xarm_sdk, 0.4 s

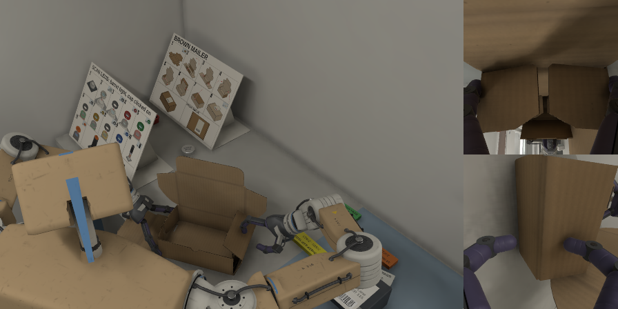R 434 -205 872, -1 74 -67, 0 67 74, 51, tips 0 -35 133, 0 33 132. L 420 44 822, -1 -72 -69, 100 -1 0, 126, tips 0 85 140, 0 -77 145. Base. Camera -470 -447 1983, 72 24 -65, 31 -95 0
right.set_servo_cartesian([433.5, -204.8, 871.6, 132.1, -0.2, -179.5])
right.set_gripper_position(344)
right.move_thumb(0.0, -34.8, 132.5)
right.move_index(0.0, 32.8, 132.2)
left.set_servo_cartesian([419.8, 44.0, 821.9, -179.6, 46.0, 89.4])
left.set_gripper_position(850)
left.move_thumb(0.0, 85.1, 140.4)
left.move_index(0.0, -77.2, 144.6)
base.move(0.0, 0.0, 0.0)

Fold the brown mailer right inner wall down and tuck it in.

right.set_servo_cartesian([433.4, -165.3, 866.6, 139.2, -0.2, -179.6])
right.set_gripper_position(358)
right.move_thumb(0.0, -34.7, 132.5)
right.move_index(0.0, 35.2, 133.9)
left.set_servo_cartesian([419.7, 43.7, 821.1, -179.5, 46.1, 89.5])
left.move_thumb(0.0, 68.8, 147.5)
left.move_index(0.0, -48.5, 152.4)
